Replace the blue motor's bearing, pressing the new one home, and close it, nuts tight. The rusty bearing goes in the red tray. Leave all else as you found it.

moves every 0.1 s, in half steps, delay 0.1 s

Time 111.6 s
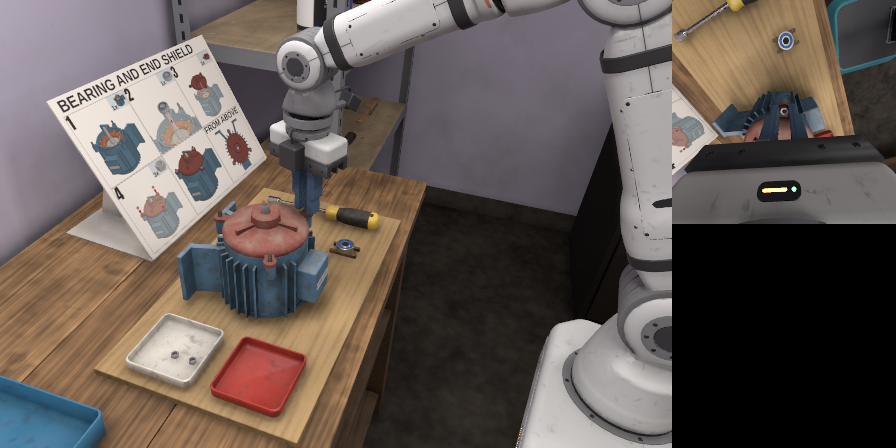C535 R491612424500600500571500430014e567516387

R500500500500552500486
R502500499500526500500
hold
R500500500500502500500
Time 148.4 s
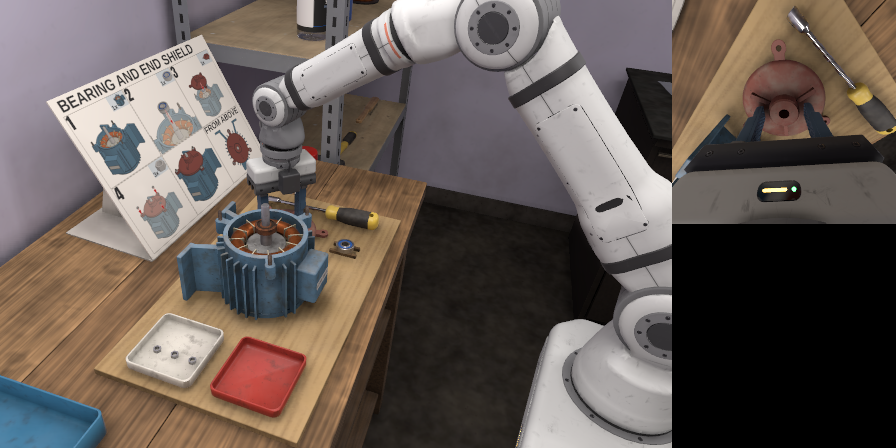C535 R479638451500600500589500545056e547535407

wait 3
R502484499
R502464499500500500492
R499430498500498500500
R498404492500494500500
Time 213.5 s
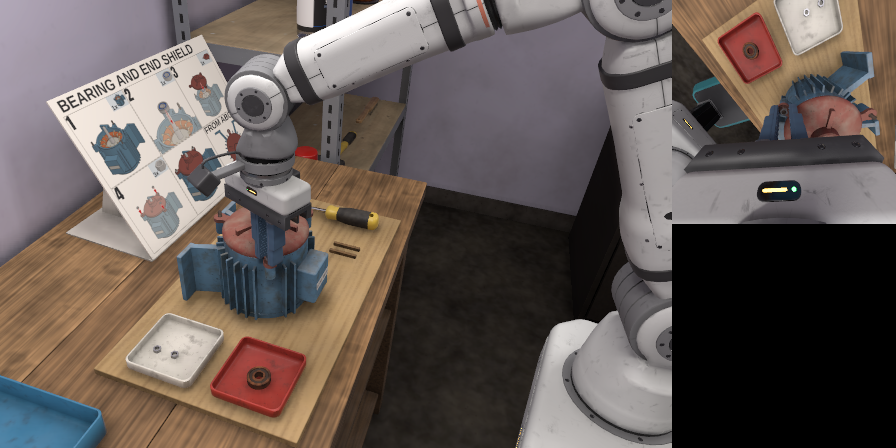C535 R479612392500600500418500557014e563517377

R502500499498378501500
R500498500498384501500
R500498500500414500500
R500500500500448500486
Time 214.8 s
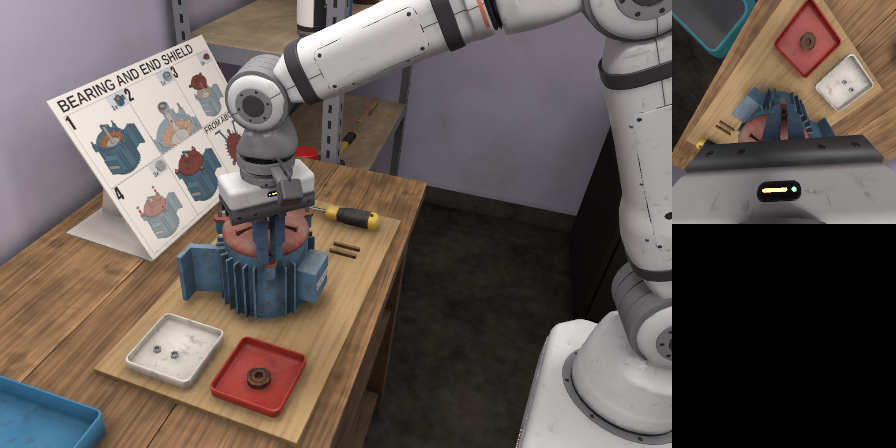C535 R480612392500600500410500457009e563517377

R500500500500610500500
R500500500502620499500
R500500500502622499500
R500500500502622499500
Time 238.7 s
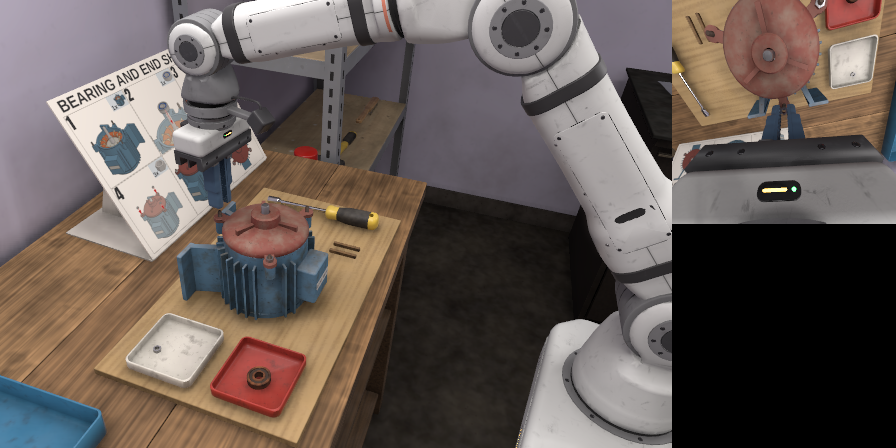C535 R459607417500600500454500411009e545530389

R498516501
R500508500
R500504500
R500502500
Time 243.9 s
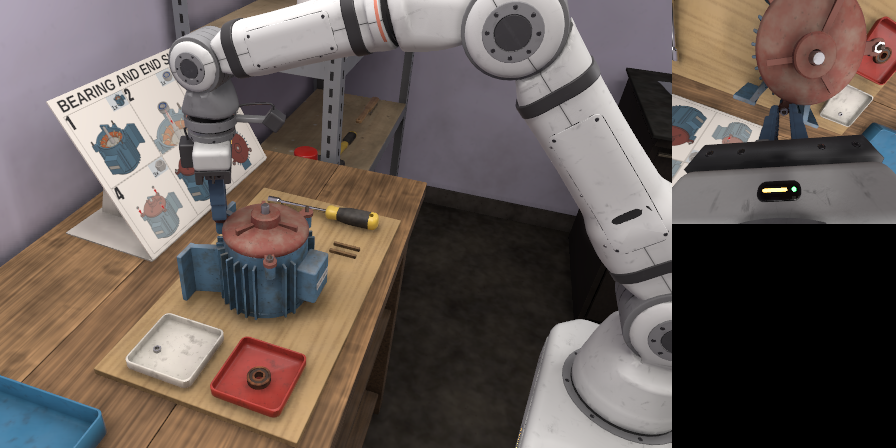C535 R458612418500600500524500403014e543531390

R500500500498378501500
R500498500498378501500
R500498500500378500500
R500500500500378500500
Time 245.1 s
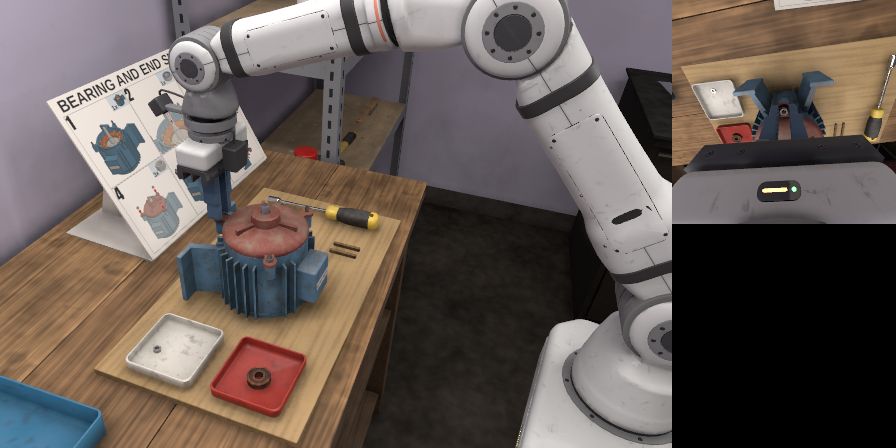C535 R458612418500600500527500596014e544531390

R500500500500378500500
R500500500500378500500
R500500500500378500500
R500500500498378501500
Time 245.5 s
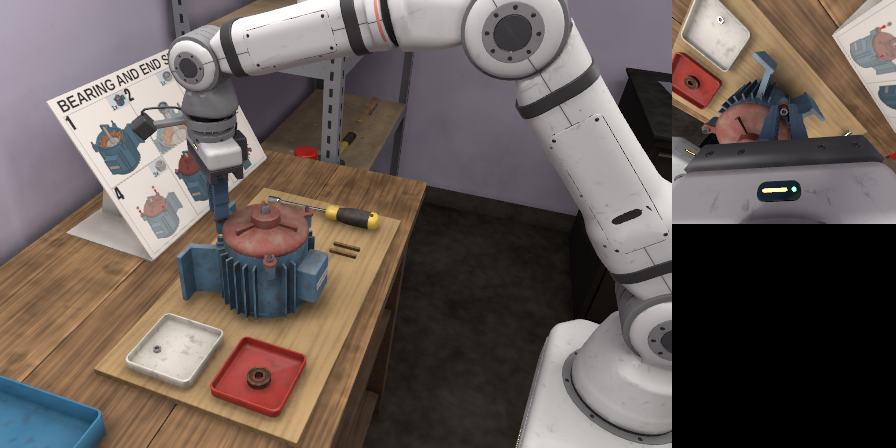C535 R458612418500600500443500582014e543531390

R502498499498378501500
R502498499498378501500
R500498500500384500500
R500500500500414500500
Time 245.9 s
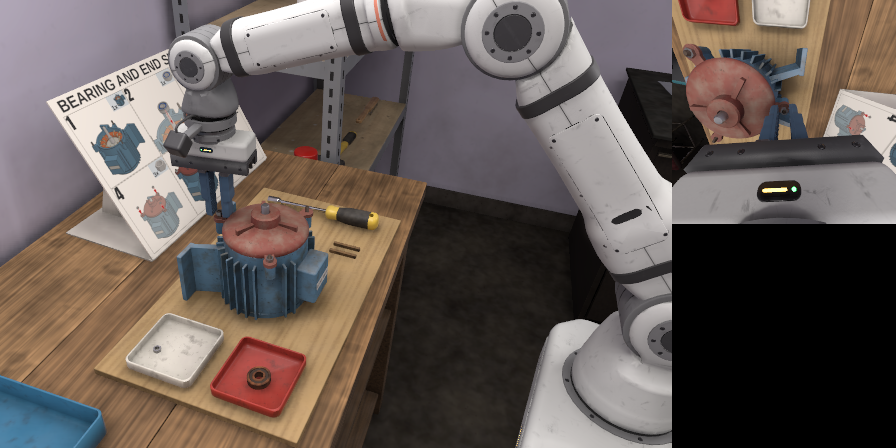C535 R458611418500600500400500508014e544531390

R500500500500448500486
R500500500500476500500
R500500500500490500500
hold
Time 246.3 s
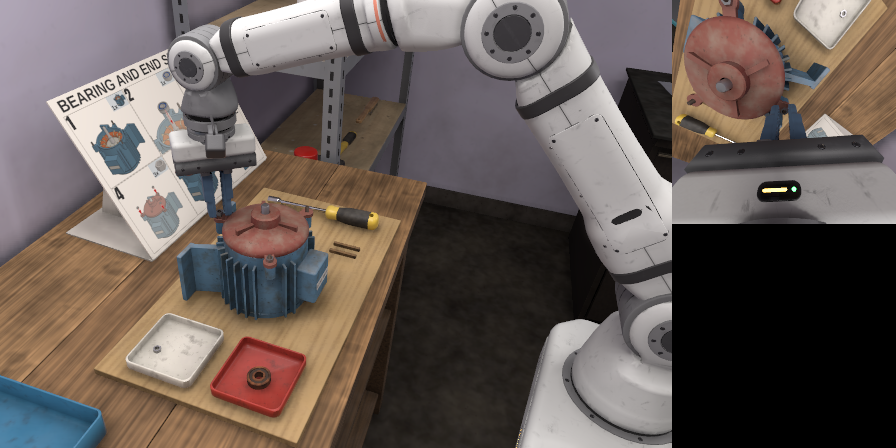C535 R458611418500600500407500464010e543531390

hold
hold
hold
R500500500500530500500
R500500500500562500500
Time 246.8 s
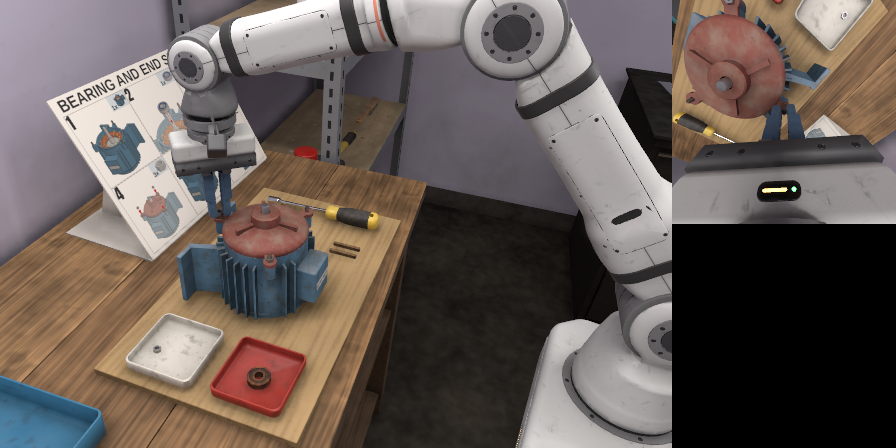C535 R458611418500600500407500463009e543531390

R500500500500592500500
R500500500502610499500
R500500500502620499500
R500500500502622499500
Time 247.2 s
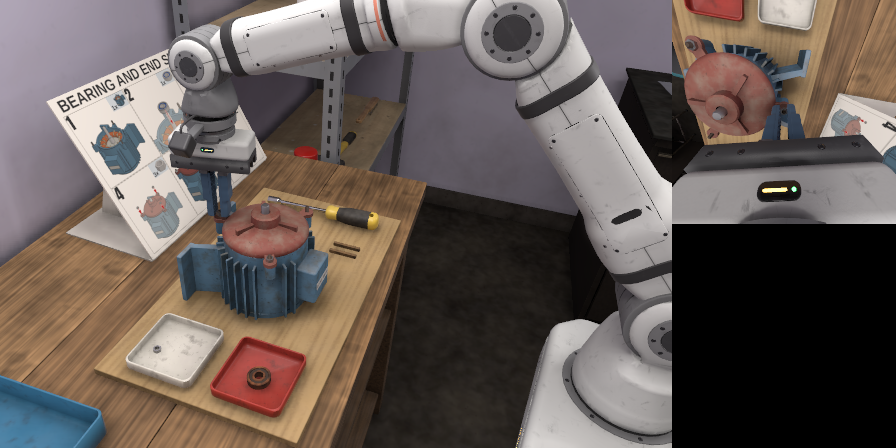C535 R458611418500600500403500522009e543531390

R500500500502622499500
R500500500502622499500
R500500500500622500500
R500500500500622500500
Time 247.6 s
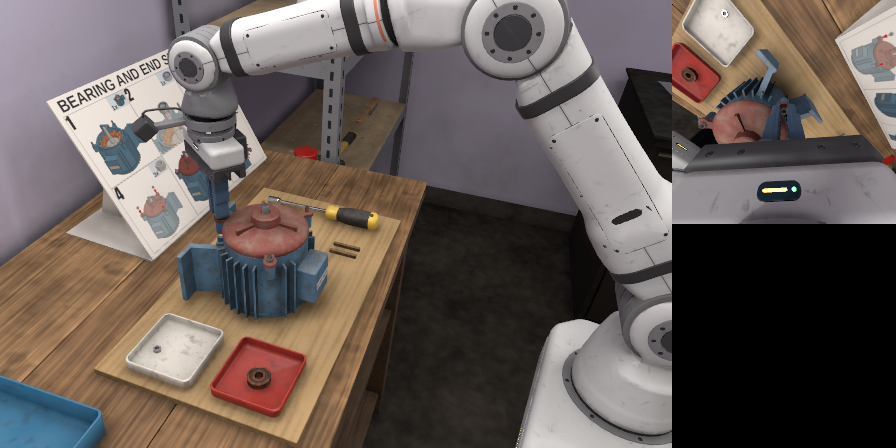C535 R458611418500600500455500589009e543531390

R500500500500622500500
R500500500502622499500
R500500500502622499500
R500500500502622499500
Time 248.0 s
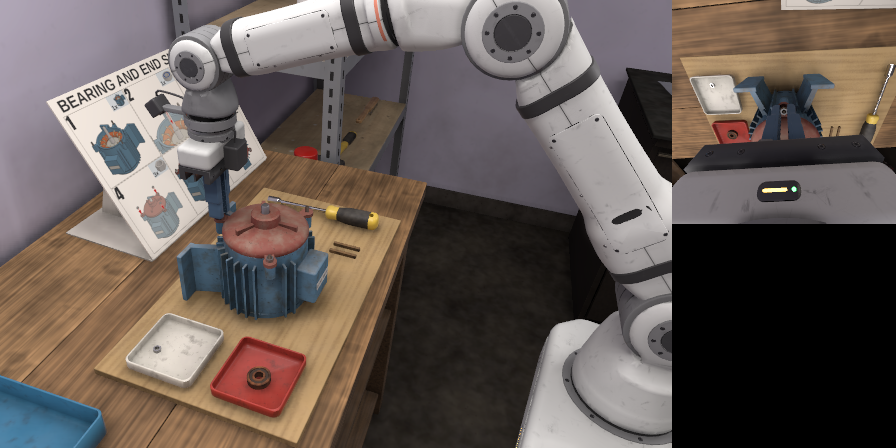C535 R458612418500600500540500592009e543531390

R500500500500622500500
R500500500500622500500
R500500500502622499500
R500500500502622499500
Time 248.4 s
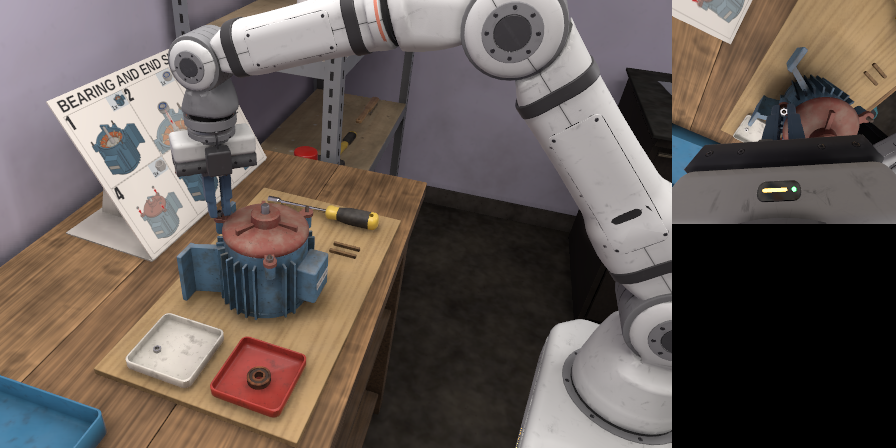C535 R458612418500600500596500527009e543531390

R500500500502622499500
R500500500500622500500
R500500500502622499500
R500500500502622499500
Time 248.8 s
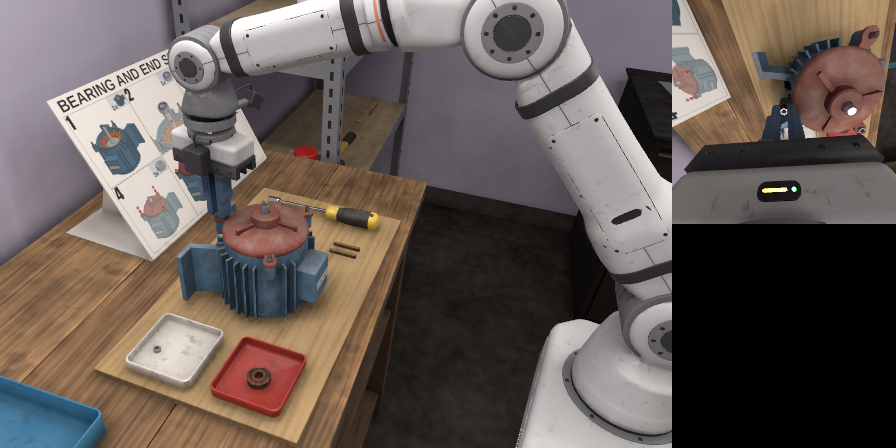C535 R458612418500600500582500443009e543531390

R500500500502622499500
R500500500502616499500
R500500500500588500500
R500500500500554500510
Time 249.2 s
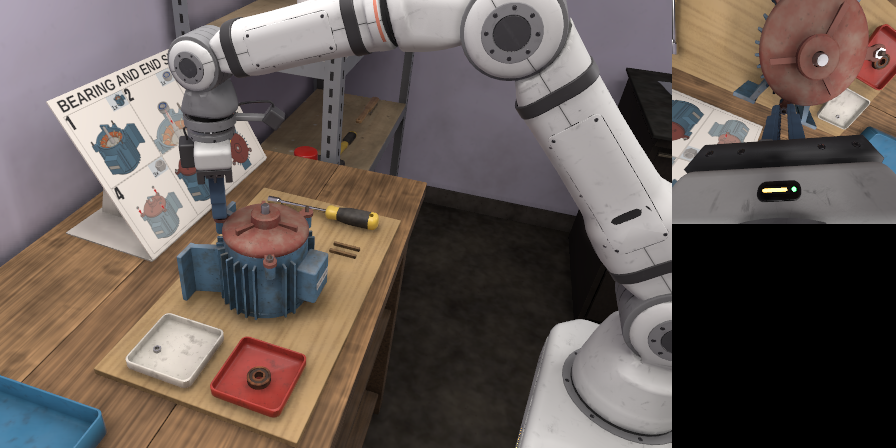C535 R458612418500600500510500401009e543531390

R500500500500524500505
R500500500502508499500
hold
R502500499500494500500
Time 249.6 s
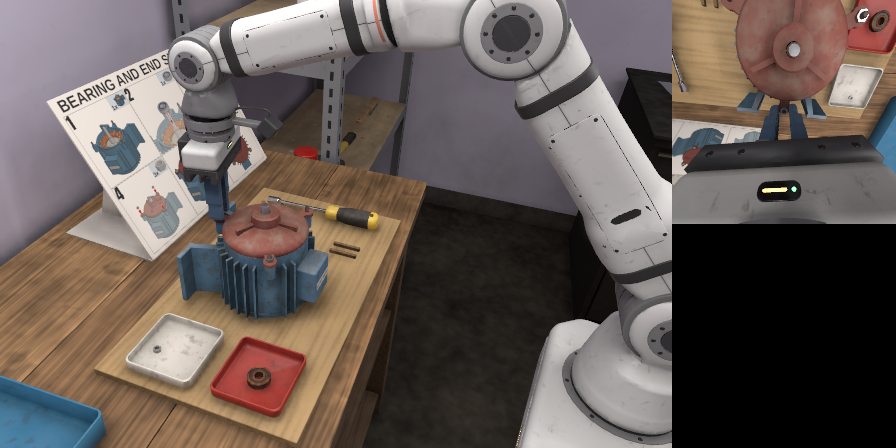C535 R458612418500600500485500401014e543531390

R500500500498470501500
R500498500498440501500
R500498500500410500500
R500500500501390502500
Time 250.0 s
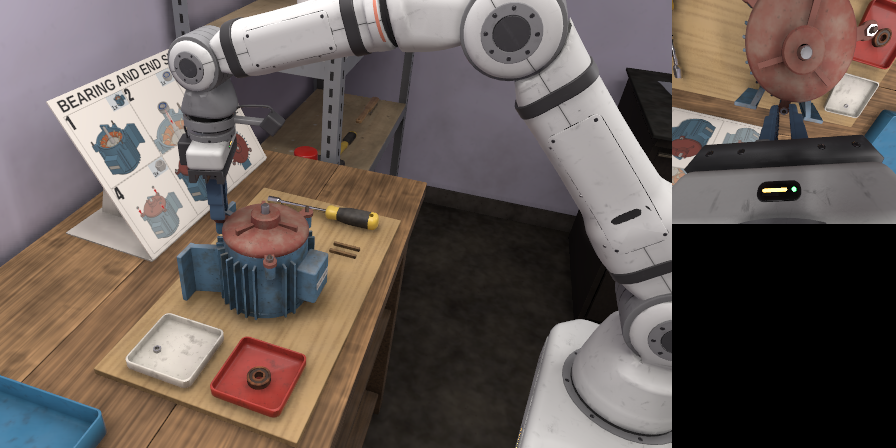C535 R458612418500600500506500400014e543531390

R500500500498380501500
R502500499498378501500
R502500499498378501500
R500498500498378501500
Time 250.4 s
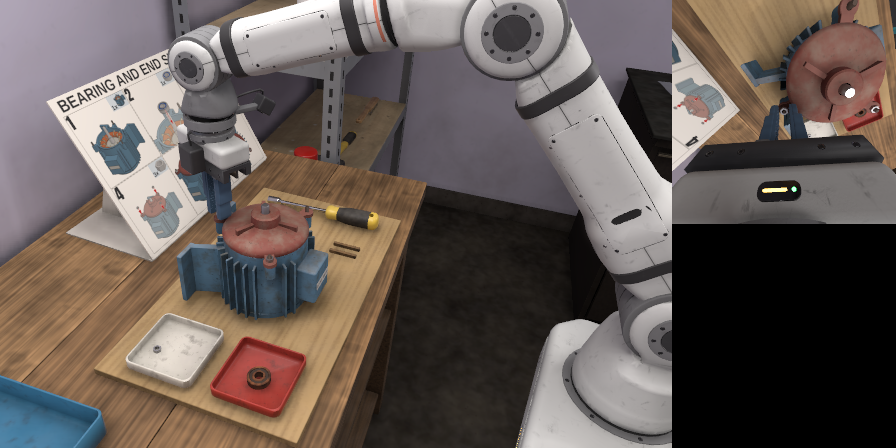C535 R458612418500600500578500437014e543531390

R500498500500378500500
R500500500500378500500
R502500499498378501500
R500500500498378501500
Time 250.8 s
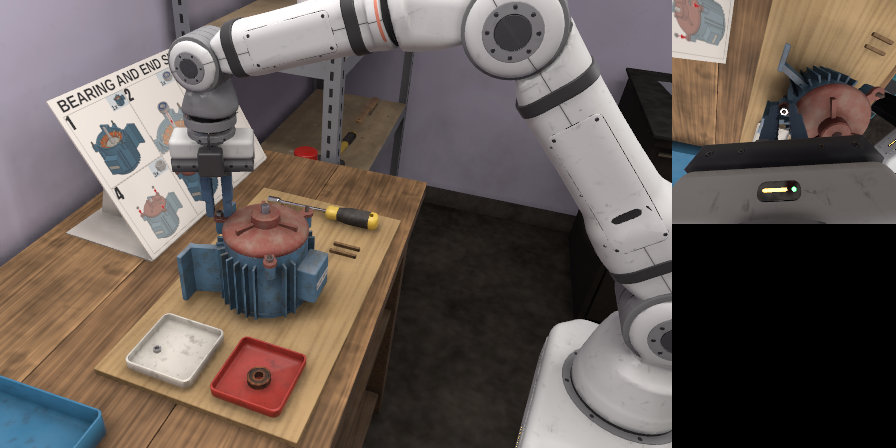C535 R458612418500600500598500520014e544531389

R500500500500378500500
R500500500500378500500
R500500500500378500500
R500500500498378501500
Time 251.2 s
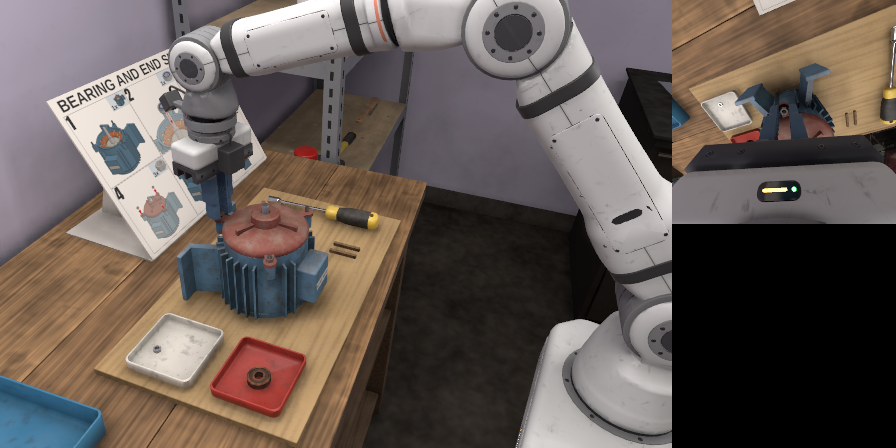C535 R458612418500600500547500588014e543531390

R502498499498378501500
R502498499500378500500
R500500500500378500500
R499500498500378500500
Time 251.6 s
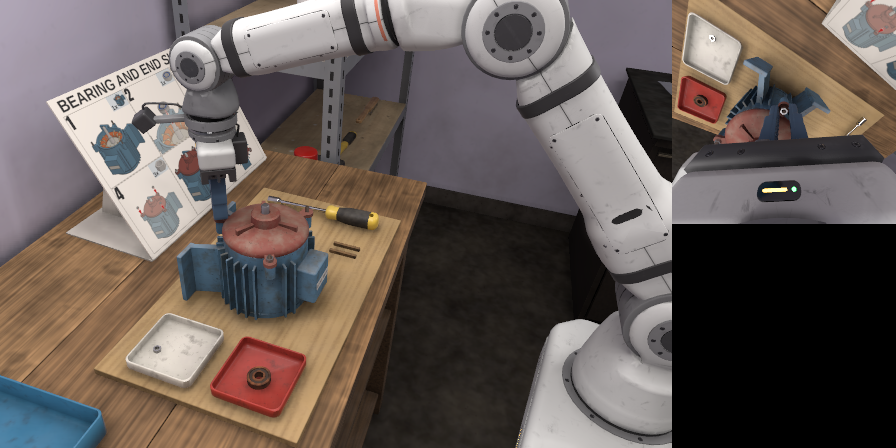C535 R458612418500600500462500593014e544531390

R500500500498378501500
R500498500498378501500
R501500502500380500500
R500500500500384500500
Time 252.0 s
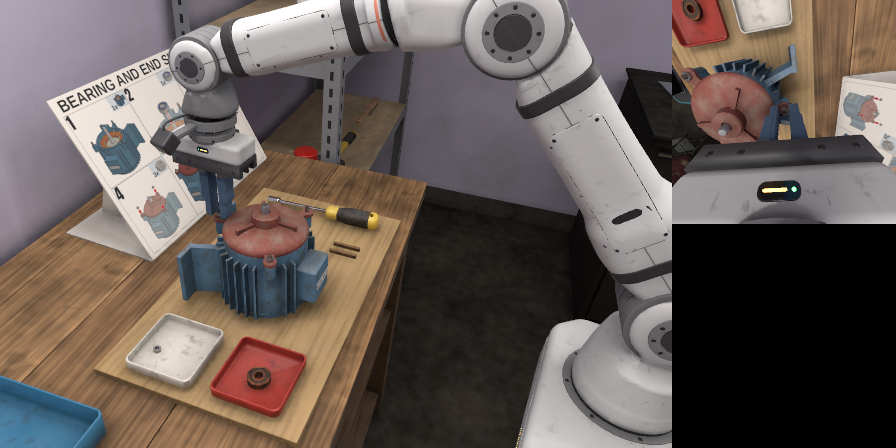C535 R458612418500600500404500530014e543531390

R500500500498412501500
R500500500498448501486
R500500500500476500500
hold
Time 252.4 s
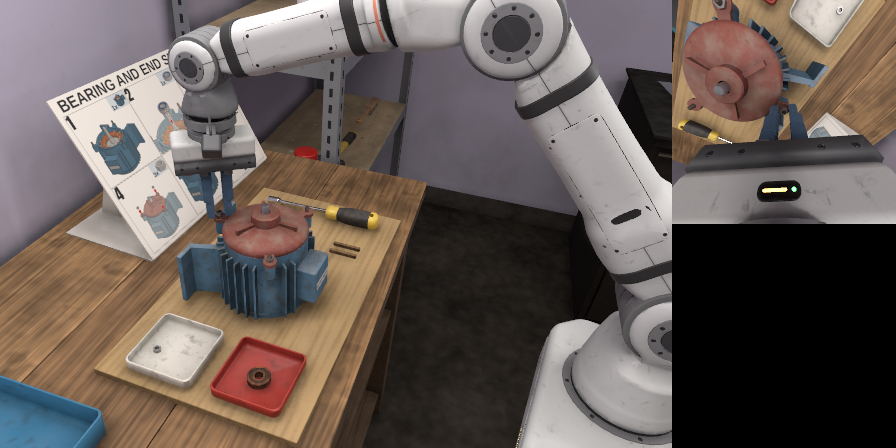C535 R458612418500600500405500467014e543531390

R500498500500498500500
hold
hold
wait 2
R500498500501530502500
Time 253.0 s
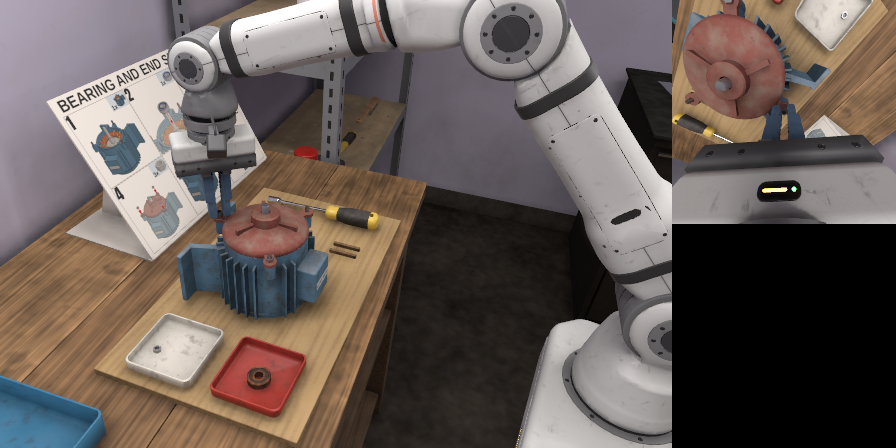C535 R458612418500600500407500463009e543531390

R500498500501562502500
R500498500502592499500
R500498500502610499500
R500498500502618499500
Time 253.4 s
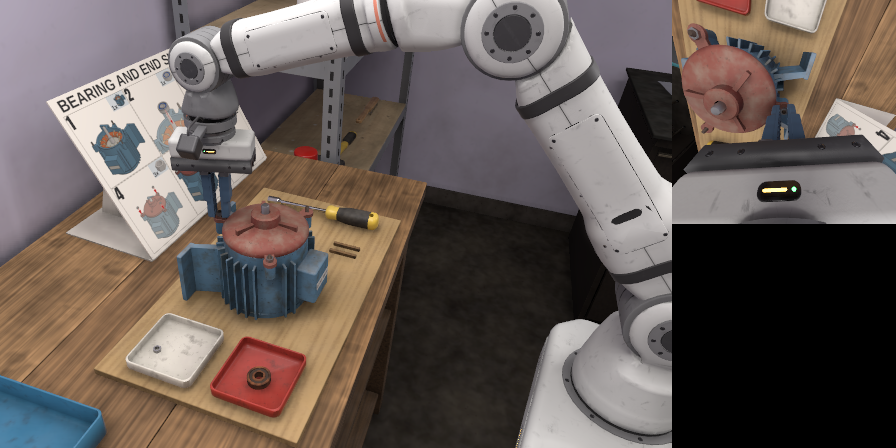C535 R458612418500600500401500512009e543531390

R500498500500622500500
R500498500500622500500
R500498500502622499500
R500498500502622499500
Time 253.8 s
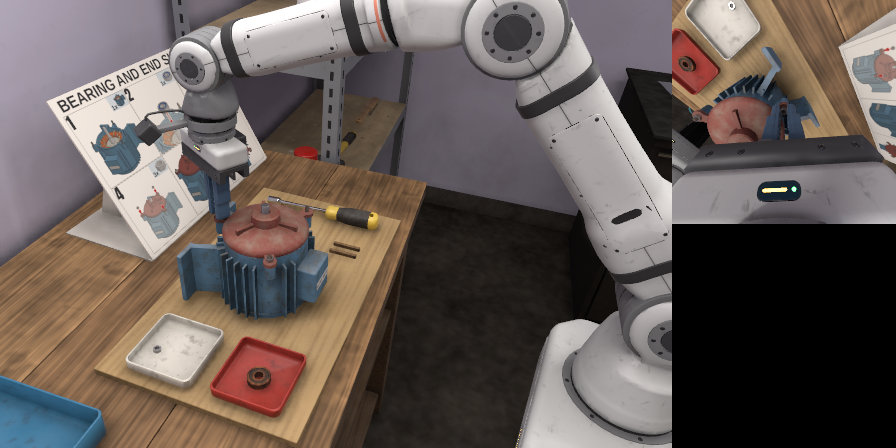C535 R458612418500600500445500584009e543531390

R500498500502622499500
R500498500500622500500
R500498500500622500500
R500498500502622499500
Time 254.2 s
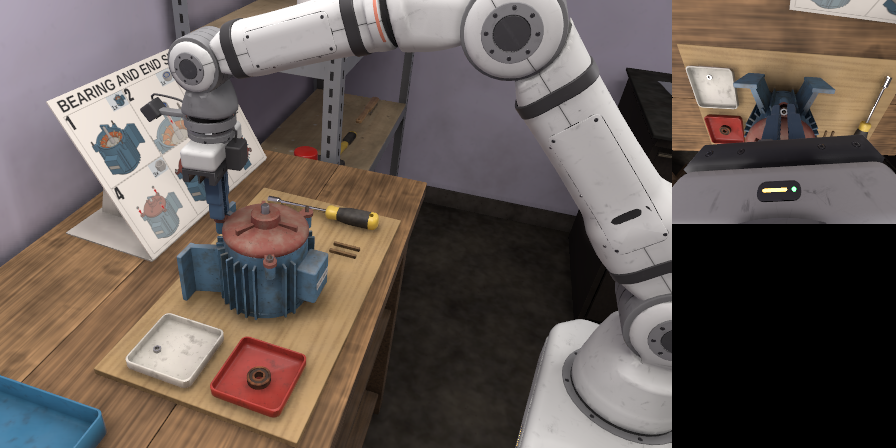C535 R458612418500600500530500595009e543531390

R500498500502622499500
R500498500502622499500
R500498500501622502500
R500498500502622501500
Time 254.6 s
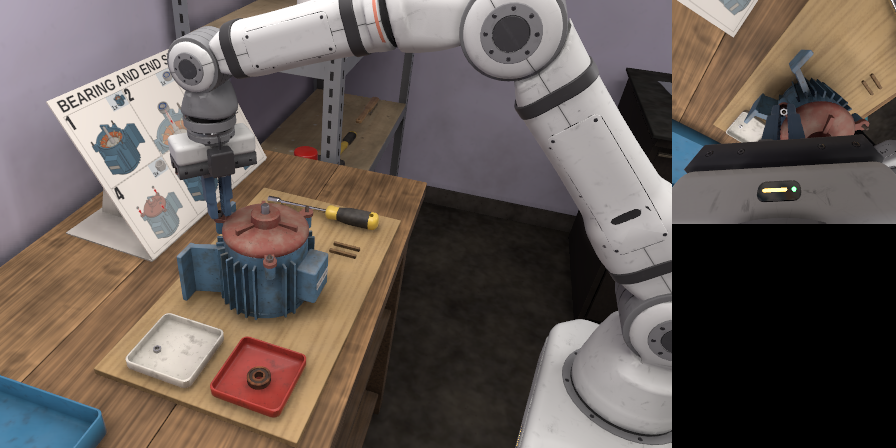C535 R458612418501600500593500538009e543531390

R500498500502622499500
R500498500500622500500
R500498500500622500500
R500498500502622499500
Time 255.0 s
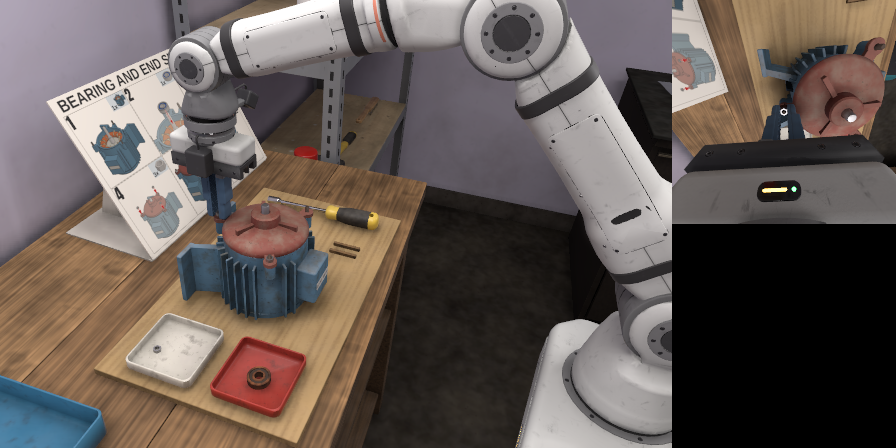C535 R458612418500600500588500453009e543531390

R500498500502622499500
R500498500502622499500
R500498500502616499500
R500498500502588499500
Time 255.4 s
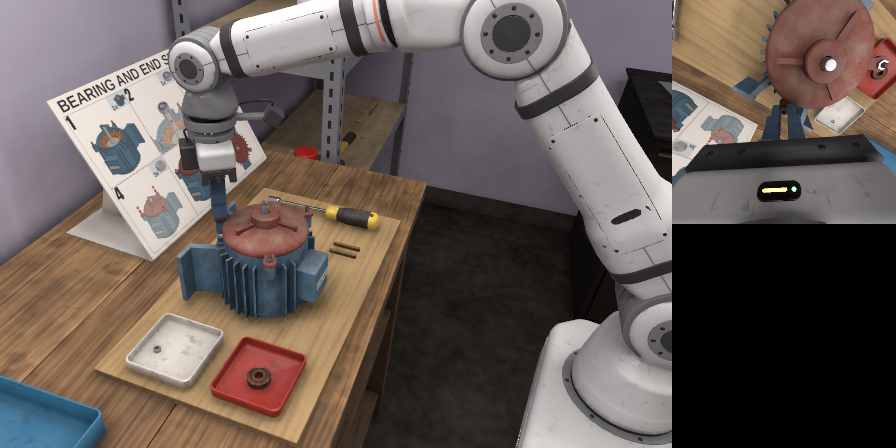C535 R458612418500600500520500402009e543531390

R500498500500554500510
R500498500500524500505
R500498500500508500500
hold
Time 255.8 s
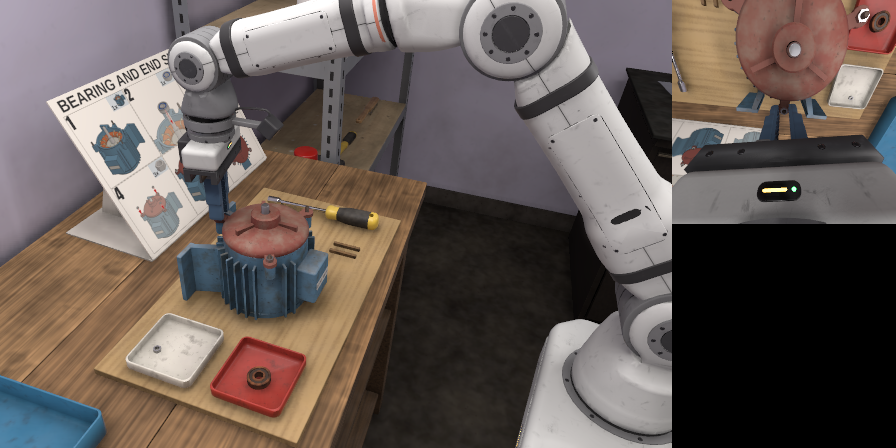C535 R458612418500600500485500401016e543531390

R502500499500496500500
R502500499500470500500
R500500500501440502500
R500500500501410502500
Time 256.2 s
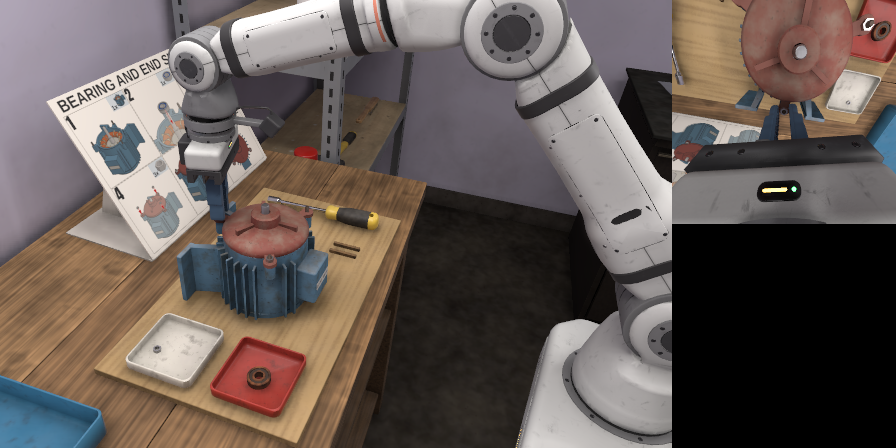C535 R458612418500600500499500400014e543531390

R502500499500390500500
R502500499499380498500
R500500500498378501500
R500500500498378501500
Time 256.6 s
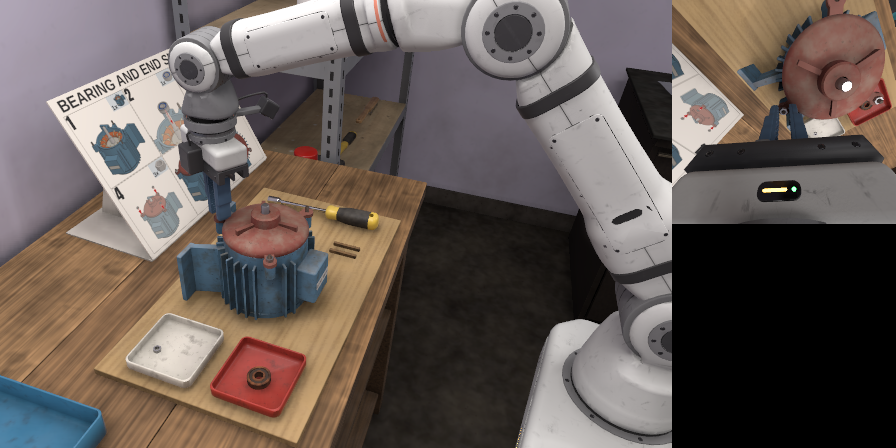C535 R458612418500600500570500429014e543531389

R500498500498378501500
R500498500500378500500
R500500500500378500500
R502500499498378501500
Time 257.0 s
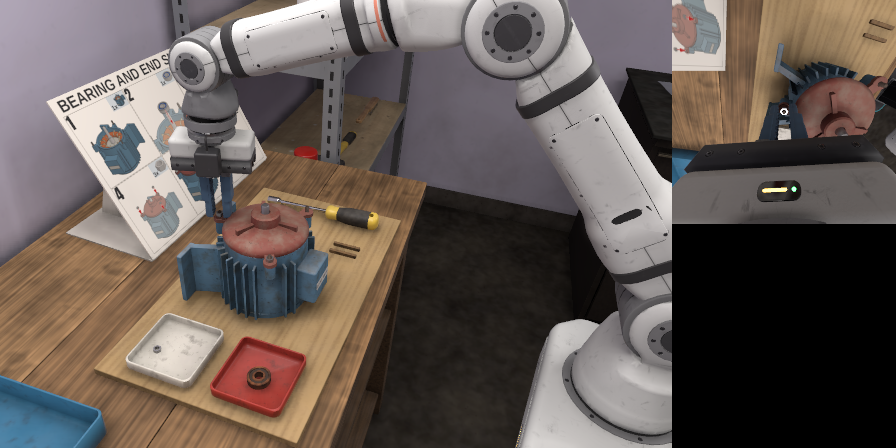C535 R458612418500600500600500509014e544531390

R500500500498378499500
R500500500500378500500
R500500500500378500500
R502498499498378501500
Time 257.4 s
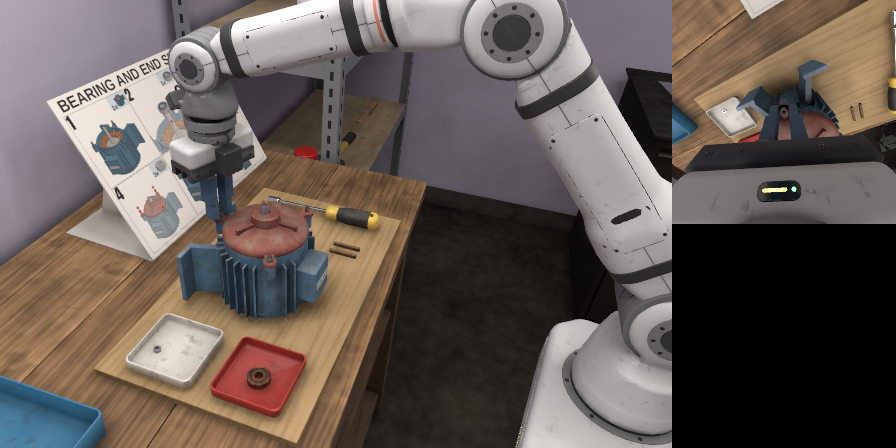C535 R458612418500600500557500582014e543531390

R500498500498378501500
R500500500500378500500
R500500500500378500500
R500500500498378501500
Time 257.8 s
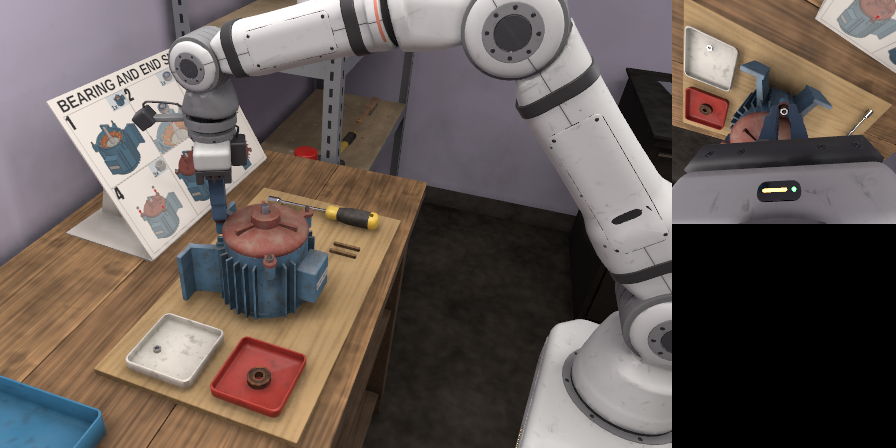C535 R458612418500600500473500596014e543531390

R500500500498378501500
R500498500500378500500
R500498500500378500500
R500500500498378501500
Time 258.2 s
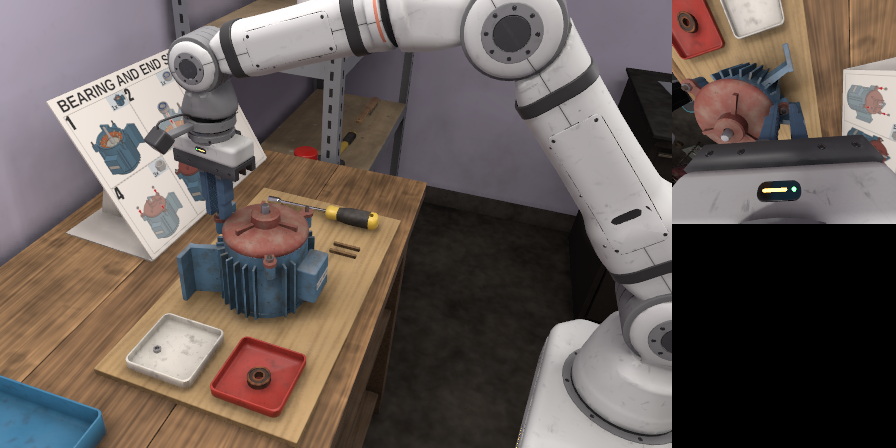C535 R458612418500600500408500540014e543531390

R500500500498384501500
R500500500499414502500
R500498500501448502486
R502498499500476500500
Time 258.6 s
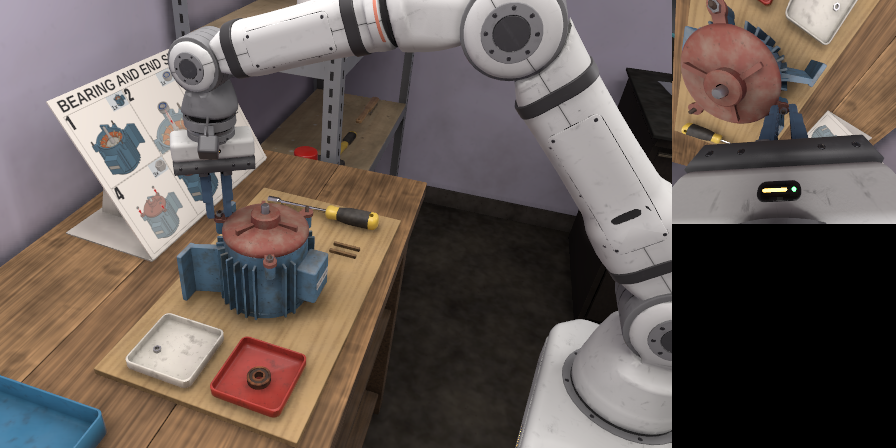C535 R458612418500600500404500470014e543531390

R502500499500490500500
hold
hold
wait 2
R500502500499530498500
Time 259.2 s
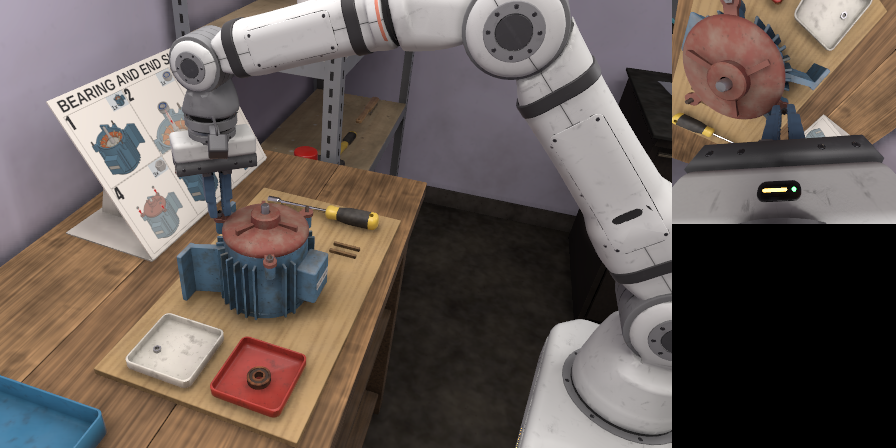C535 R458612418499600500407500463009e544531390

R500502500499562498500
R500502500502592499500
R500502500502610499500
R500502500502620499500
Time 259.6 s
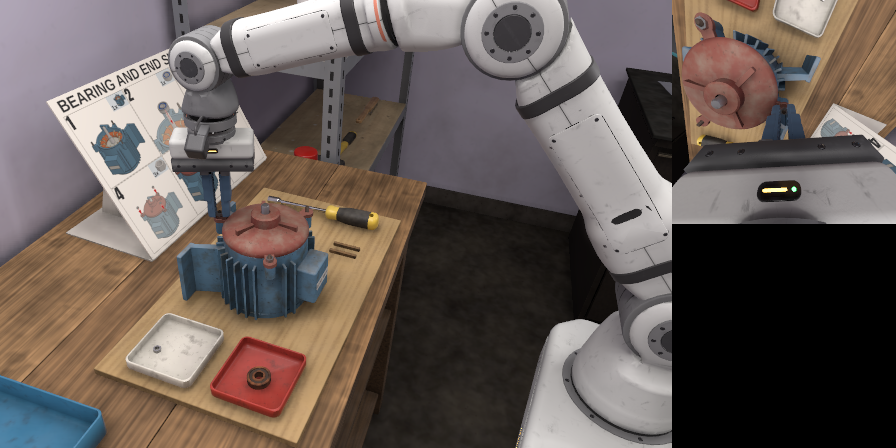C535 R458612418500600500400500501009e543531390

R500502500500622500500
R500502500502624499500
R500502500499624498500
R500502500499622498500
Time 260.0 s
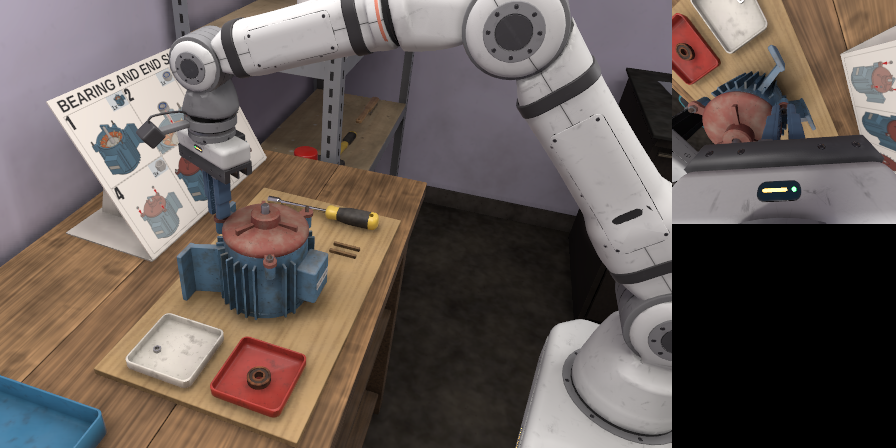C535 R458612418500600500436499577009e544531390

R502502499500622500500
R502502499502622499500
R502502499502622499500
R502502499499622498500
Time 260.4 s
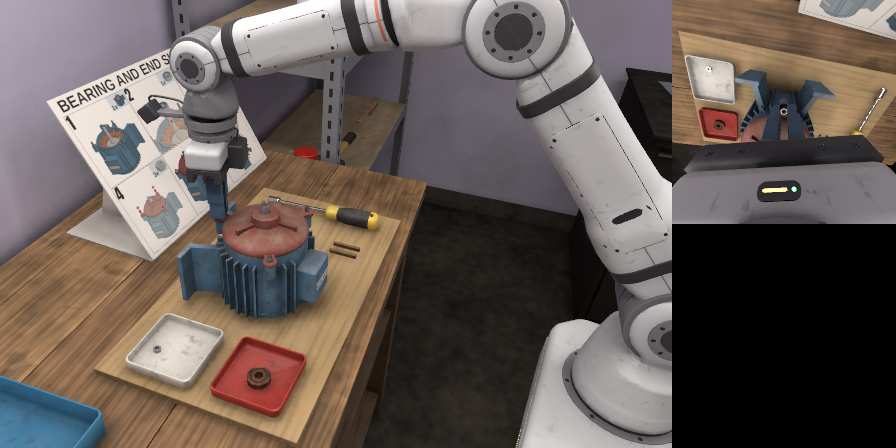C535 R458612418499600500519500598009e544531390

R502502499500622500500
R502502499500622500500
R502502499501622498500
R500502500501622498500
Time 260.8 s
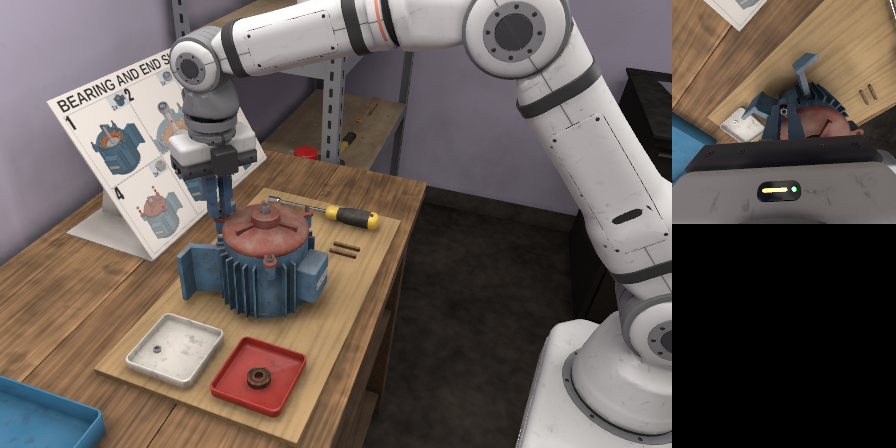C535 R458612418499600500588501548009e544531390

R500502500502622499500
R500502500500624500500
R500502500500624500500
R500502500500622500500
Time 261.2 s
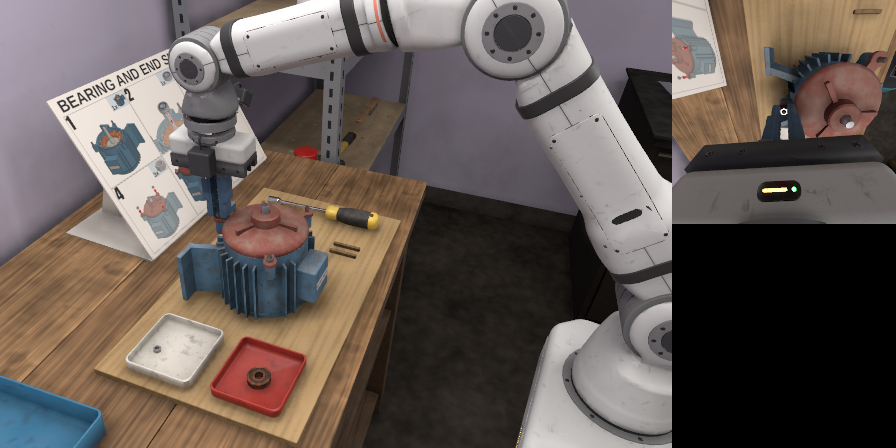C535 R458612418500600500593500463009e543531390

R500502500502622499500
R500502500502622499500
R500502500502616499500
R500502500502588499500
